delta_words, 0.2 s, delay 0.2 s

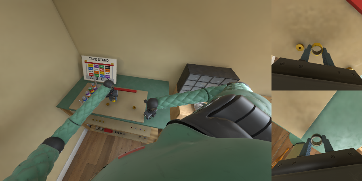R 118 753 334, -1 100 0, 76 1 66, 37. L -220 741 506, 0 100 0, 99 0 13, 37. Base. Camera 1619, 0 77 64, 100 0 0

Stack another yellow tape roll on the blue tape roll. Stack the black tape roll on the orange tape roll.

R left 78 up 29 away 45 tipaway 0 close 8 L left 84 up 42 near 20 ccw 2 close 8 B500500500
